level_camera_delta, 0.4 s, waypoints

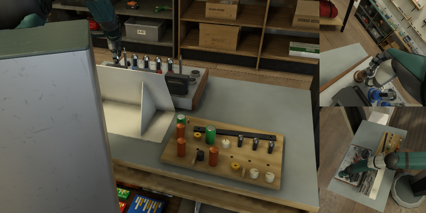R -212 626 1251, 0 100 0, 6 0 100, 41, tips 15 19 124, 24 74 125, 7 74 125. Base. Camera 767, -2 59 81, 100 3 0

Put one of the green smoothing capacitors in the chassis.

R520430470500500500509t500496500i500505500m500505500 B500500499
